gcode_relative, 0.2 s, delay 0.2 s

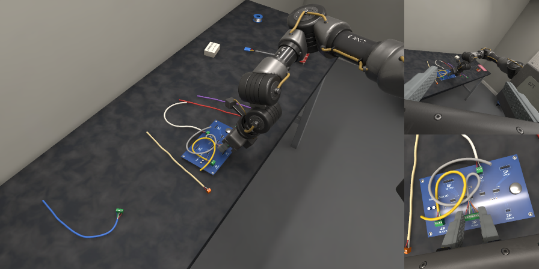R 387 -521 43, 33 -33 -88, -71 -70 -1, 24. L 478 116 468, -17 -98 -7, -94 14 31, 110. Camera 617 120 832, -16 -65 -74, -98 19 4

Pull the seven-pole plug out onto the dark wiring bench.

T1 G91 G1 X0.3 Y0.0 Z0.4 A0.0 B0.0 C0.0 S0.0
T2 G91 G1 X0.0 Y0.1 Z0.0
